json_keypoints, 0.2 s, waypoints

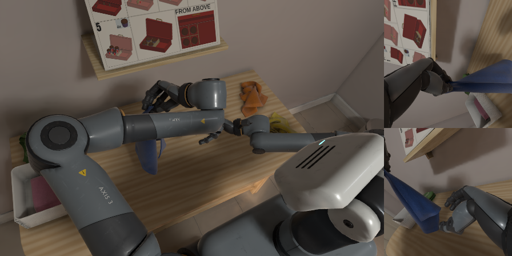R 488 -107 975, -5 90 -44, 100 4 -3, 43, tips 17 17 124, 26 76 125, 6 77 125, -15 76 121. L 527 54 1154, 11 70 -71, -99 15 0, 0, tips 16 -44 124, 24 -54 126, 6 -51 125, -13 -47 121. Base. Camera 66 227 1757, 48 -34 -81, -46 -88 10
{"right": {"points": [493.8, -214.1, 1027.8, 456.7, -107.8, 975.6, 519.3, -105.4, 973.7], "thumb": [17.2, 17.4, 123.7], "index": [26.2, 76.4, 124.9], "middle": [5.6, 76.6, 124.9], "ring": [-15.2, 76.1, 121.1]}, "left": {"points": [514.1, -30.1, 1239.2, 516.9, 55.3, 1154.3, 536.7, 52.3, 1154.3], "thumb": [16.1, -43.5, 123.6], "index": [24.1, -53.8, 125.9], "middle": [5.6, -51.4, 124.8], "ring": [-12.6, -47.2, 121.2]}, "base": [0.0, 0.0, 0.000]}

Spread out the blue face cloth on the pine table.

{"right": {"points": [492.7, -213.3, 1029.4, 455.6, -107.0, 977.4, 518.2, -104.6, 975.4], "thumb": [16.4, 18.0, 123.8], "index": [26.1, 76.5, 124.9], "middle": [5.6, 76.2, 124.9], "ring": [-14.9, 75.4, 121.1]}, "left": {"points": [514.5, -29.8, 1239.0, 517.5, 55.5, 1154.1, 537.3, 52.5, 1154.1], "thumb": [22.5, -80.2, 102.9], "index": [22.0, -28.1, 113.5], "middle": [5.6, -39.7, 118.7], "ring": [-13.1, -47.0, 121.2]}, "base": [0.0, 0.0, 0.001]}
